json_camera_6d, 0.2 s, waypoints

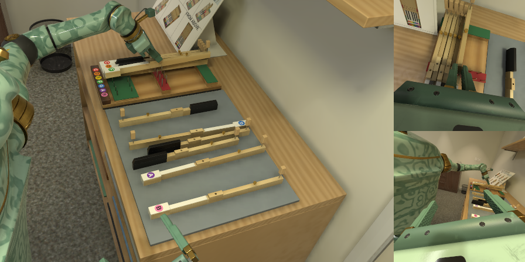R -99 188 622, -52 -58 63, 81 -57 15, 110. L -134 -252 1270, 51 43 75, 38 67 -64, 11. Base. Camera 814, 10 -72 -69
{"right": {"position": [-0.099, 0.188, 0.622], "rotation": [-0.269, -0.588, -0.763, 0.810, -0.567, 0.152], "gripper": 0.110}, "left": {"position": [-0.134, -0.252, 1.270], "rotation": [0.774, -0.607, -0.181, 0.378, 0.672, -0.638], "gripper": 0.011}, "base": [0.000, 0.000, 0.000]}

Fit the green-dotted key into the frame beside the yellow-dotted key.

{"right": {"position": [-0.099, 0.188, 0.621], "rotation": [-0.269, -0.588, -0.763, 0.810, -0.567, 0.151], "gripper": 0.110}, "left": {"position": [-0.134, -0.247, 1.274], "rotation": [0.779, -0.603, -0.175, 0.374, 0.670, -0.641], "gripper": 0.000}, "base": [0.000, 0.000, 0.000]}
